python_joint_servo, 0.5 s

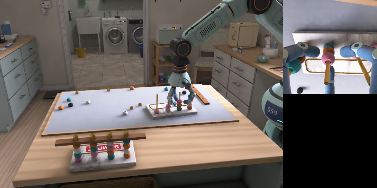R joints 14 44 78 0 56 27, 574 -144 62, -3 -1 -100, 75 -66 -2, 40, tips 0 -28 132, 24 14 133, -24 14 132. Torso joints 317. Base. Camera 1140 684 516, -39 -84 -38, -91 43 -1
arm.servo_j([0.237, 0.769, 1.355, 0.002, 0.970, 0.479])
arm.gripper.move(0.040)
arm.move_thumb(0.000, -0.028, 0.132)
arm.move_index(0.024, 0.014, 0.133)
arm.move_middle(-0.024, 0.014, 0.132)
torso.move(0.317)
base.move(0.000, 0.000, 0.000)

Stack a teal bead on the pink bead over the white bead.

arm.servo_j([0.281, 0.648, 1.359, 0.029, 1.052, 0.423])
arm.move_index(0.025, 0.014, 0.133)
arm.move_middle(-0.025, 0.014, 0.132)
